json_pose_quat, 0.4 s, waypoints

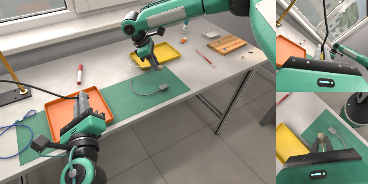R 419 -677 87, -48 0 -87, -2 100 1, 23. L 604 -337 221, 36 -93 8, -74 -23 64, 9. Camera 403 -27 588, 10 -69 -72, -99 -14 -1
{"right": {"position": [0.419, -0.677, 0.087], "rotation": [0.250, 0.010, -0.968, -0.004], "gripper": 0.023}, "left": {"position": [0.604, -0.337, 0.221], "rotation": [0.598, 0.655, -0.170, 0.429], "gripper": 0.009}}

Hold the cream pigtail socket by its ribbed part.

{"right": {"position": [0.438, -0.644, 0.119], "rotation": [0.256, -0.124, -0.957, -0.058], "gripper": 0.000}, "left": {"position": [0.604, -0.337, 0.220], "rotation": [0.598, 0.656, -0.170, 0.429], "gripper": 0.000}}
